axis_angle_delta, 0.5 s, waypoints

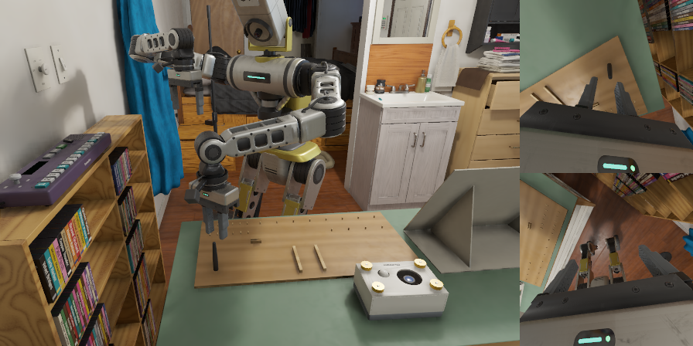R 321 -119 327, 0 0 -100, 0 -100 0, 110. L 553 239 124, 0 0 -100, 7 -100 -1, 32. Base. Camera 1013 748 569, -71 -58 -40, -63 78 0

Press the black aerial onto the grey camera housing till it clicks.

right position: 0.0 0.1 0.0
left position: 0.4 -0.9 -0.7; rotation: -0.05 -0.10 0.99 2.8
base: 0.0 0.0 0.0
